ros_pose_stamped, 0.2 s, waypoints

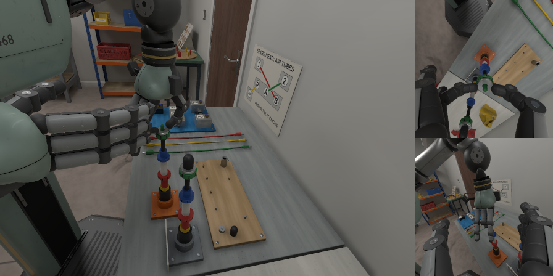R 368 -189 372, 30 95 -7, 94 -30 -12, 126, tips 0 -75 145, 23 74 147, 0 74 147, -23 74 147. L 418 -56 258, 0 -1 -100, 62 79 -1, 21, tips 0 22 129, 23 -89 140, 0 -17 131, -23 -78 145. Base. Camera 531 -424 503, -3 83 -56, 99 9 9
right_pose: {position: {x: 0.3682, y: -0.1895, z: 0.3721}, orientation: {x: -0.614, y: -0.396, z: -0.524, w: 0.437}}
right_gripper: {position: 0.1261}
right_thumb: {thumb_x: 0.0000, thumb_y: -0.0753, thumb_z: 0.1451}
right_index: {index_x: 0.0230, index_y: 0.0736, index_z: 0.1467}
right_middle: {middle_x: 0.0000, middle_y: 0.0736, middle_z: 0.1467}
right_ring: {ring_x: -0.0230, ring_y: 0.0736, ring_z: 0.1467}
left_pose: {position: {x: 0.4179, y: -0.0556, z: 0.2582}, orientation: {x: 0.325, y: 0.946, z: -0.006, w: 0.002}}
left_gripper: {position: 0.0213}
left_thumb: {thumb_x: 0.0000, thumb_y: 0.0218, thumb_z: 0.1290}
left_index: {index_x: 0.0230, index_y: -0.0887, index_z: 0.1400}
left_middle: {middle_x: 0.0000, middle_y: -0.0172, middle_z: 0.1306}
left_ring: {ring_x: -0.0230, ring_y: -0.0783, ring_z: 0.1451}
base: {forward: 0.0000, left: 0.0000, turn_left: 0.000}

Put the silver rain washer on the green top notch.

right_pose: {position: {x: 0.3685, y: -0.1894, z: 0.3722}, orientation: {x: -0.615, y: -0.397, z: -0.523, w: 0.436}}
left_pose: {position: {x: 0.4181, y: -0.0557, z: 0.2578}, orientation: {x: 0.325, y: 0.946, z: -0.006, w: 0.002}}
left_gripper: {position: 0.0261}
left_thumb: {thumb_x: 0.0000, thumb_y: 0.0249, thumb_z: 0.1290}
left_index: {index_x: 0.0230, index_y: -0.0896, index_z: 0.1400}
left_middle: {middle_x: 0.0000, middle_y: -0.0204, middle_z: 0.1306}
left_ring: {ring_x: -0.0230, ring_y: -0.0779, ring_z: 0.1453}
